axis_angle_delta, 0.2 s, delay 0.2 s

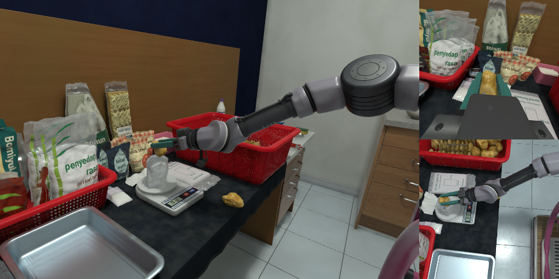R 213 893 195, -14 95 -28, 99 15 2, 30. Camera -331 322 472, 79 52 -31, 56 -82 5

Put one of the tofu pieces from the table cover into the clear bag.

position: 0.9 1.6 0.2; rotation: 0.29 0.37 -0.89 4.5; gripper: 3.0
